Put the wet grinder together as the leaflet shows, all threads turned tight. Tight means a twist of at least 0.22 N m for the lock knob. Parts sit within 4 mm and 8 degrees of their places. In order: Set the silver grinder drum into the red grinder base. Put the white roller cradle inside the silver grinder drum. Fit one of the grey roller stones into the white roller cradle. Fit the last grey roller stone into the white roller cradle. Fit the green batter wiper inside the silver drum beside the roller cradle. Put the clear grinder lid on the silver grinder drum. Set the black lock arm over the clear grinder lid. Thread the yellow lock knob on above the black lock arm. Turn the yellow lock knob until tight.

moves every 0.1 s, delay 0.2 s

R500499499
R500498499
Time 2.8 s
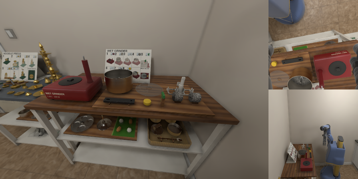C530 R414472301499600500405499532152t500408677i515590678m485590678e524430253

R500496499e500497500
R500493498e500493499
R500489498e500489499
R500486498e500486500
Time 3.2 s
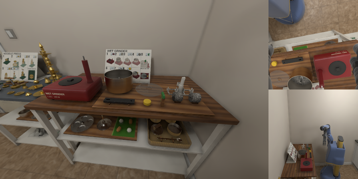C530 R414472301499600500405499533152t500408677i515590678m485590678e524431253

R500482499e500483501
R500479499e500480501
R499476499e500479502
R499474499e500479503
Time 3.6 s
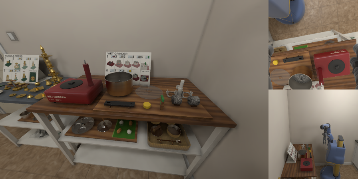C530 R414472301499600500405499533152t500408677i515590678m485590678e524431253

R500473499e501480504
R500475498e501480502
R500478498e500480501
R500479498e500479500
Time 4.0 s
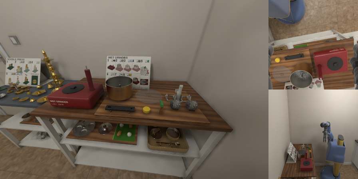C530 R414470301499600500405499533152t500408677i515590678m485590678e524431254

R500479499e500479500
R500479499e500479500
R500479499e500479501
R500478499e500479501
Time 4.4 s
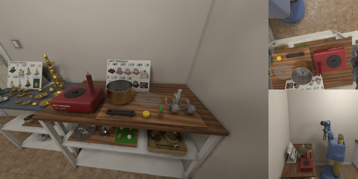C530 R414470301499600500405499533152t500408677i515590678m485590678e524431254

R500478499e500479501
R500477498e500479501
R500478498e500478500
R500478498e500478500
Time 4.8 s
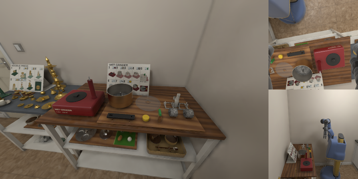C530 R414470301499600500405499533152t500408677i515590678m485590678e524432254

R500477499e500478501
R500477499e500478500
R500478499e500478500
R499477498e500479501
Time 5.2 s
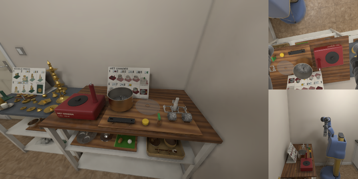C530 R414470301499600500405499533152t500408677i515590678m485590678e524432254

R499477498e500479501
R500478498e500479500
R500479499e500479500
R500479499e500479500
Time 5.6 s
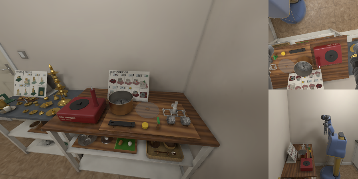C530 R414470301499600500405499533152t500408677i515590678m485590678e524432254

R500479498e500479500
R500477498e500479501
R500477498e500479501
R500477499e500479502
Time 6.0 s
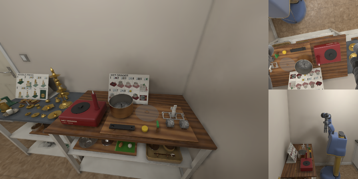C530 R414471301499600500405499533152t500408677i515590678m485590678e524431254

R500479499e500479500
R500478499e500479501
R500478498e500479501
R500478498e500479501
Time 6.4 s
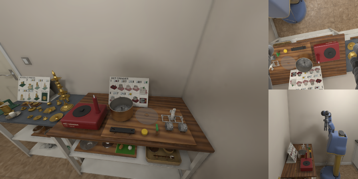C530 R414470301499600500405499533152t500408677i515590678m485590678e524430254

R499479498e500479500
R499479498e500479500
R500478498e500479500
R500478499e500479501
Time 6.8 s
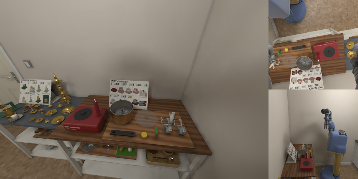C530 R414471301499600500405499533152t500408677i515590678m485590678e524430254

R500477499e500479501
R500478498e500479500
R500479498e500479500
R500479498e500479500
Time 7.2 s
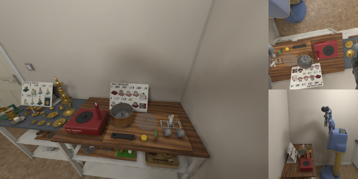C530 R414470301499600500405499533152t500408677i515590678m485590678e524432254

R500480498e499479499
R500483498e499478497
R500487498e499482498
R500491498e499489499
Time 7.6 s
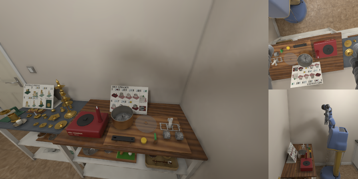C530 R414471301499600500405499533152t500408677i515590678m485590678e524431253

R500494499e500496501
hold
hold
hold
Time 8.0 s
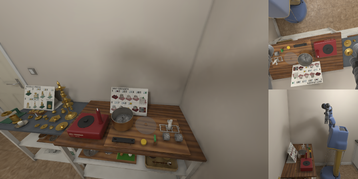C530 R414472301499600500405499532152t500408677i515590678m485590678e524430253

hold
R499498498
R499495498e500496501
R500490498e500491500
R500485498e500485500
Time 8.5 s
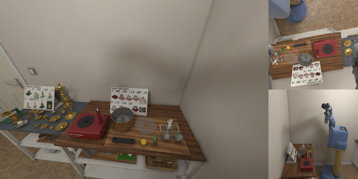C530 R414472301499600500405499533152t500408677i515590678m485590678e524430253

R500480498e500481501
R500475498e500479503
R500471499e501479505
R500474499e501479503
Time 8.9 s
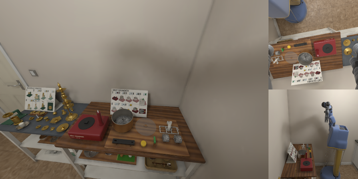C530 R414472301499600500405499533152t500408677i515590678m485590678e524431253

R500477498e500479501
R500478498e500479500
R500477498e500479501
R500476498e500479502
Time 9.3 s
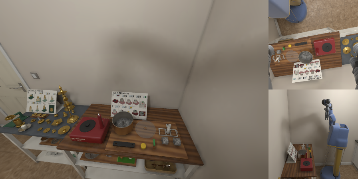C530 R414471301499600500405499533152t500408677i515590678m485590678e524431254

R499478498e500479501
R499478498e500479501
R500479498e500479500
R500478498e500479501
